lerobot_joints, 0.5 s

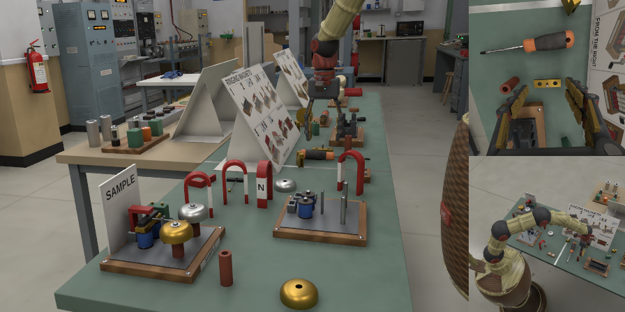R joints 50 28 46 66 0 41 46, 438 -490 55, 0 0 -100, 99 -11 0, 76. Torso joints 320. Base. Camera 444 798 400, 21 -93 -31, -98 -20 -5
{"j1.pos": 50.3, "j2.pos": 28.1, "j3.pos": 45.5, "j4.pos": 65.6, "j5.pos": 0.0, "j6.pos": 40.7, "j7.pos": 46.3, "grip.pos": 58, "t1.pos": 320.0, "forward.pos": 0.0, "left.pos": 0.0, "turn_left.pos": 0.0}

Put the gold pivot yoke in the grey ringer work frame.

{"j1.pos": 50.4, "j2.pos": 31.5, "j3.pos": 45.9, "j4.pos": 63.8, "j5.pos": 0.1, "j6.pos": 38.6, "j7.pos": 46.1, "grip.pos": 58, "t1.pos": 320.0, "forward.pos": 0.1, "left.pos": 0.2, "turn_left.pos": 0.0}
